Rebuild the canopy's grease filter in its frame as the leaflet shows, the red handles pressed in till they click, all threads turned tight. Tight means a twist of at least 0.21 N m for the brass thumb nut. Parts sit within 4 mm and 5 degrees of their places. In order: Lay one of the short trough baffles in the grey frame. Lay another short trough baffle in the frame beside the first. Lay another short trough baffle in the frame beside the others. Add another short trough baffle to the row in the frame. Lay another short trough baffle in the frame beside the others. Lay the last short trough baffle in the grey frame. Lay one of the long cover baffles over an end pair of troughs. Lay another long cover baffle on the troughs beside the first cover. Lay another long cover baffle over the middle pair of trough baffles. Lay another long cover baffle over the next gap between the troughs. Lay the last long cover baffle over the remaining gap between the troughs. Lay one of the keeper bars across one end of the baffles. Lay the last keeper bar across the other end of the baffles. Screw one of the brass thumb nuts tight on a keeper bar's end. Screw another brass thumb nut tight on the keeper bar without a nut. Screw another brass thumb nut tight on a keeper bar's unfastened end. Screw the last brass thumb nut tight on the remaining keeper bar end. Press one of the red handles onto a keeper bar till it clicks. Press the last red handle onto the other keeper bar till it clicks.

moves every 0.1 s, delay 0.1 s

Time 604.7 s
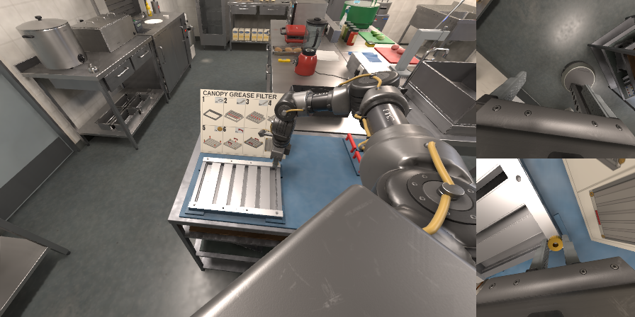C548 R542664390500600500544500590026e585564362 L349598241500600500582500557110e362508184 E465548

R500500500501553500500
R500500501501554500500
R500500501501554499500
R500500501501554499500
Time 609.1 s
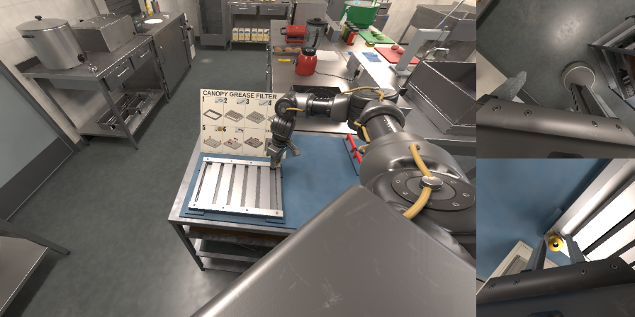C548 R542664391501600499433500426038e588573360 L349598241500600500582500557110e362508184 E465548

R508485494500498500500e512484497
R513491491500494500500e514490495
R516495489500489500500e516494493
R520498487500485500504
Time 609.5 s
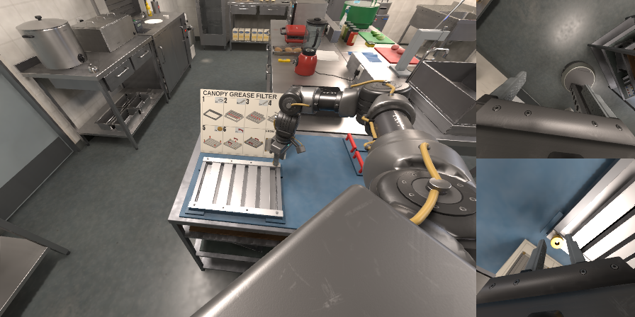C548 R544658389501600500435500424038e592568359 L349598241500600500582500557110e362508184 E465548

R526499484500483500500
R530500481500481500500
R531500480500481500500
R532500479500481500500
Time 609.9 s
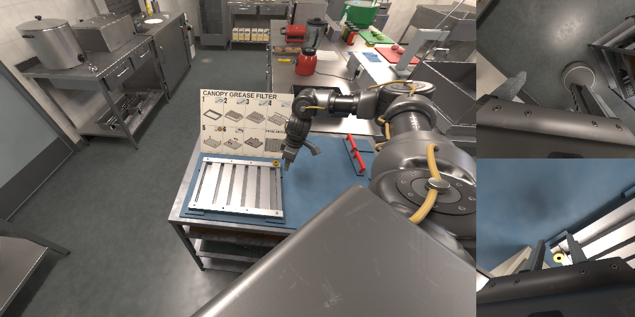C548 R553658383501600500452501412042e602565353 L349598241500600500582500557110e362508184 E465548

R532500479499481500500
R531500479499480500500
R531500479500481500500
R531500479500481501500
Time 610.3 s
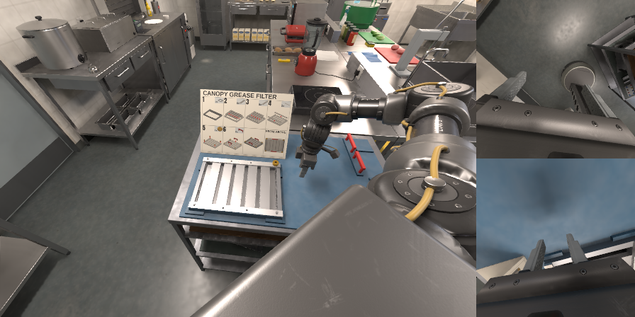C548 R567658374501600500482500402042e613562345 L349598241500600500582500557110e362508184 E465548

R531500479500481500500
R531500479500481500500
R531499480500481500500
R531499480500481500500
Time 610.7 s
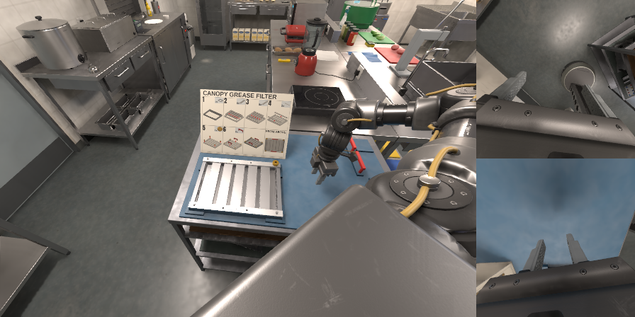C548 R580658365501600501509500400042e623558335 L349598241500600500582500557110e362508184 E465548

R531500480500481500500
R531500479500481500500e519489473
R532500479499480500500
R531500479500480500500
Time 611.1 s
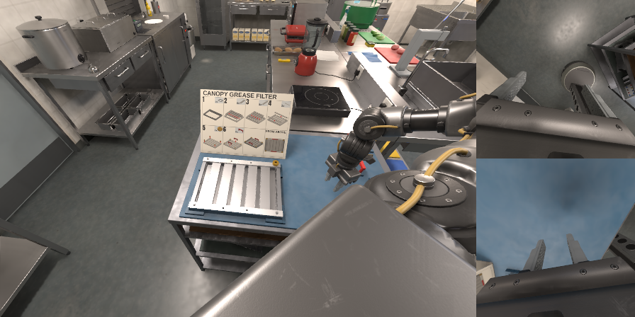C548 R593658357501600501536500407042e631553324 L349598241500600500582500557110e362508184 E465548

R532500479500481500500
R532500479500481500500
R531500480500481500500
R531499479500481500500
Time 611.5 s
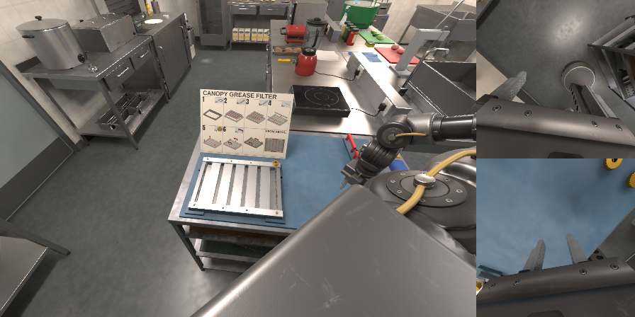C548 R606658348500600500560500420042e636547314 L349598241500600500582500557110e362508184 E465548

R531499479500481500500e508489475
R531500480500481500500e507490476
R531500480500481500500e506490477
R532500479500480500500
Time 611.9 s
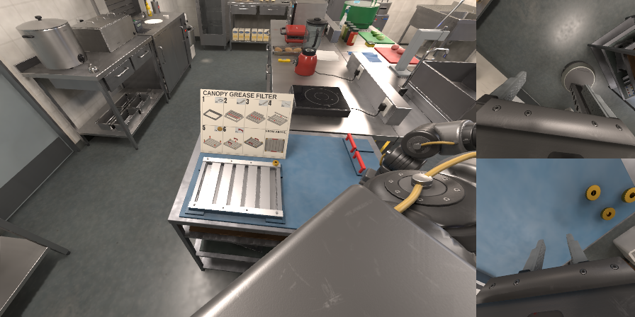C548 R618657340500600501579500439042e639542304 L349598241500600500582500557110e362508184 E465548

R531500479500480500500
R531500479500481500500
R530500480499481500500
R528501482500482500500
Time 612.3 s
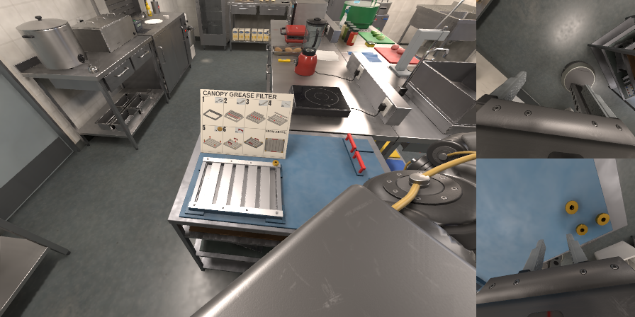C548 R631658331500600501593500464042e641537296 L349598241500600500582500557110e362508184 E465548

R521502486500484500500
R516504489500488500500
R514507491500492500500e502505495
R510511493500496500500e502508498
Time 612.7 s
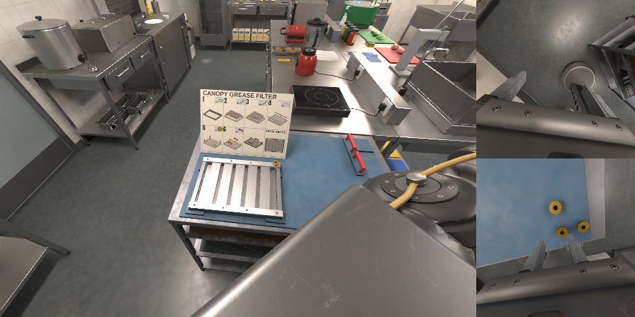C548 R641659325500600500599500486042e641535293 L349598241500600500582500557110e362508184 E465548

R506514496
R502513499
hold
hold
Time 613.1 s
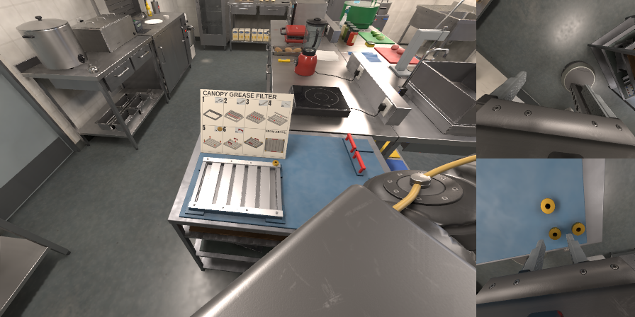C548 R644664323500600500599500489042e641539294 L349598241500600500582500557110e361508184 E465548

hold
hold
hold
R500507500
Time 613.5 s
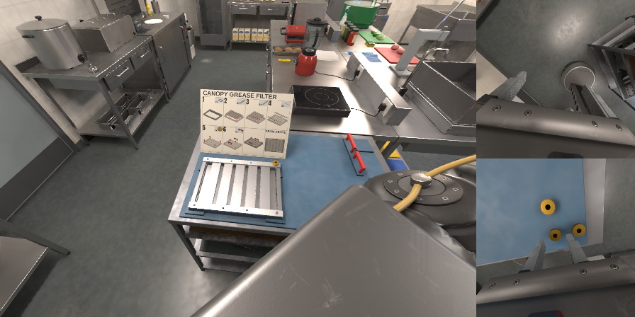C548 R644664323500600500599500489042e641539294 L349598241500600500582500557110e362508184 E465548

R499514501
R499516502
R500514501
R500513500
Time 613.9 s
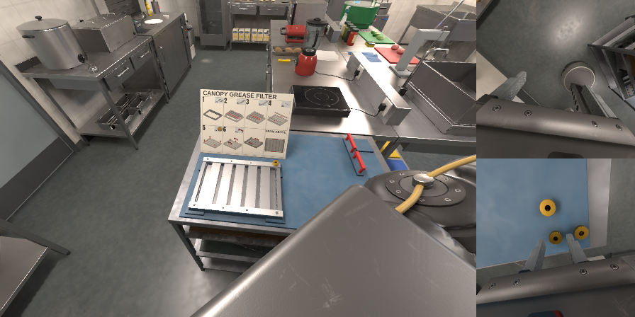C548 R643668323500600500599500489042e641542296 L349598241500600500582500557110e362508184 E465548

R500512499
R500507500
hold
R500500500
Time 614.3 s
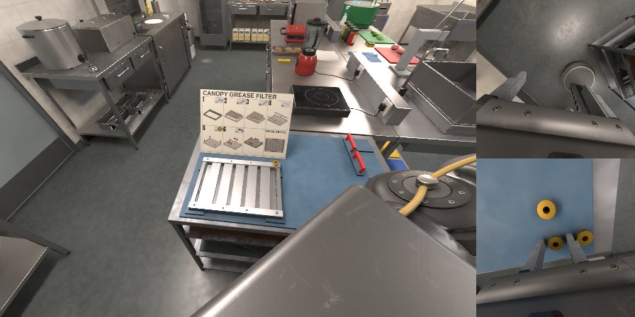C548 R643673323500600500599500489042e641545299 L349598241500600500582500557110e362508184 E465548

hold
hold
R500500500500500500460
R500500500500500500460
R500500500500500500460
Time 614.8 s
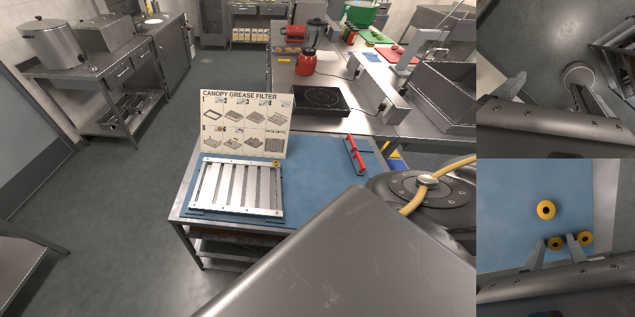C548 R643673323500600500599500489039e641545299 L349598241500600500582500557110e362508184 E465548

R500500500500500500468
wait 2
R500493500
R500480500e502486486
R499470499
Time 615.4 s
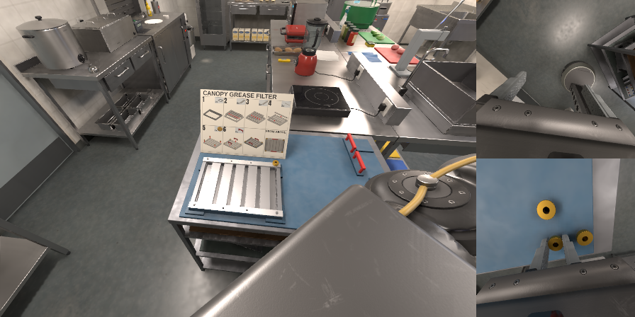C548 R643673323500600500599500489027e641545299 L349598241500600500582500557110e362508184 E465548

R497467499
R492473500500499500500
R488482502500496500500
R482491503500492500500
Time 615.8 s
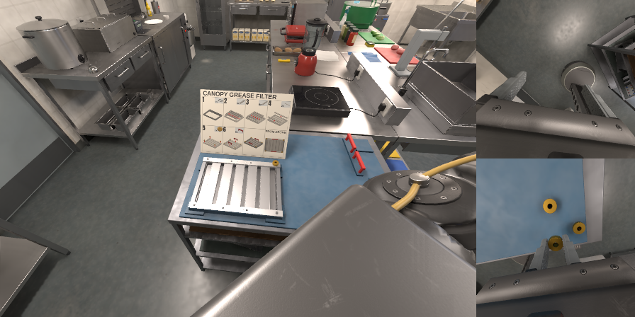C548 R643661323500600500599500489027e641536292 L349599241500600500582500557110e361508184 E465548

R477495504499487500500
R470497503499483501500
R464498504500481501500e498502509
R459499504500480500500e498505512
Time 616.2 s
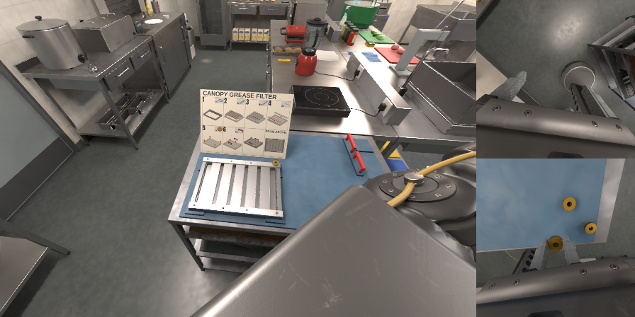C548 R633657325500600500600500506027e640534294 L349599241500600500582500557110e361508184 E465548

R458500504500480500500
R458500504500479500500
R460500505500480501500
R459500505500480501500
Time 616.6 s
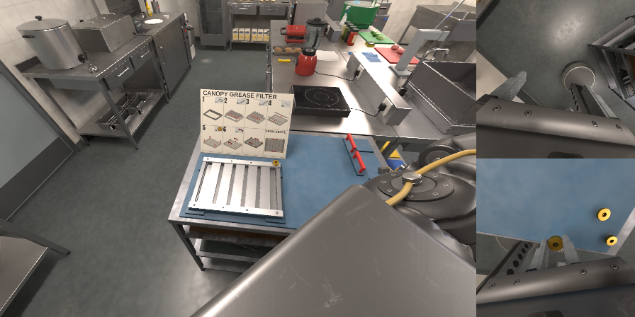C548 R618657326500600500595500531027e639536300 L349598241500600500582500557110e362508184 E465548

R459500505500480500500
R458500504500480500500
R458500504500480500500
R459500504500480500500
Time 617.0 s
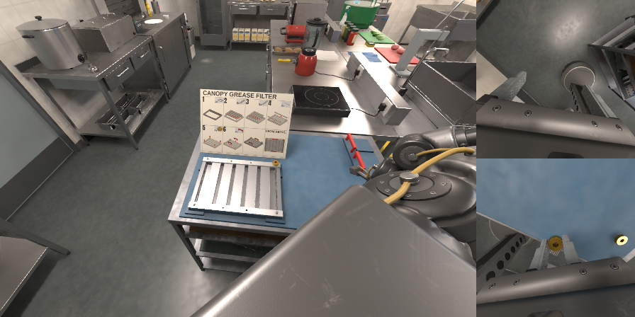C548 R599657328500600500580500560027e636541310 L349598241500600500582500557110e362508184 E465548

R459500505500480500500
R459500505500480500500
R459500505500480500500
R461500504500480500500
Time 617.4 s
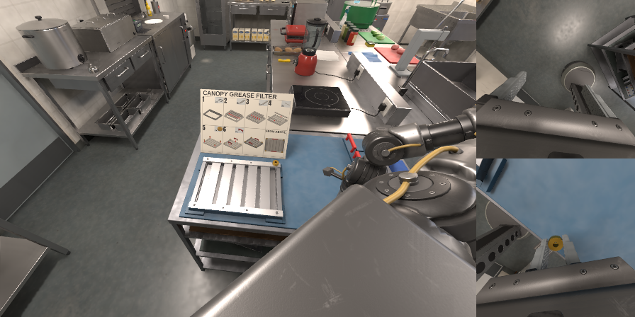C548 R582657330500600500560500580027e631550323 L349598241500600500582500557110e362508184 E465548

R463500503500480500500
R466499503500480500500
R468499503500480500500
R473500502500482500500
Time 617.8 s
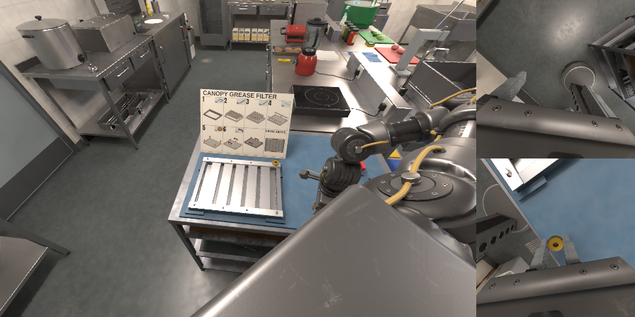C548 R569657332500600500538500593027e622560336 L349598241500600500582500557110e362508184 E465548

R478500501500485500500
R477500501500488500500
R470500501500490500500e466514526
R463500501500488500500e455513531
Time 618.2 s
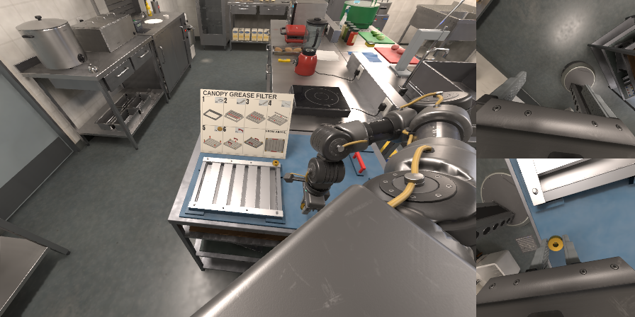C548 R557657333499600500512500599027e613568344 L349598241500600500582500557110e362508184 E465548

R458500500500485500500e448508534
R463500498500484499500e450504530
R473500498500485499500e461499522
R482503498500489500500e473496514
